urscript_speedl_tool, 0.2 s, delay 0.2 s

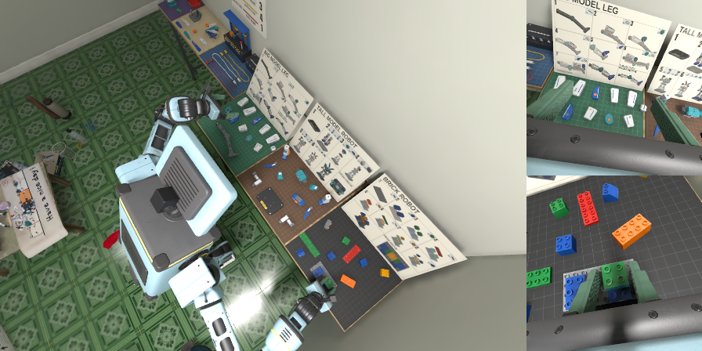R 254 1177 -86, 61 69 39, 54 0 -84, 42. L -190 901 679, 67 58 47, 58 0 -82, 110. Base. Camera 1223, -3 94 35, 100 4 0

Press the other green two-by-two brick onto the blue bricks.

speedl(in_tool([0.053, -0.003, -0.042, 0.00, 0.00, 0.00]), a=5) # right
rq_move(157) # right
speedl(in_tool([0.000, 0.000, 0.000, 0.00, 0.00, 0.00]), a=5) # left
rq_move(0) # left
set_base([0.000, 0.000, 0.00])
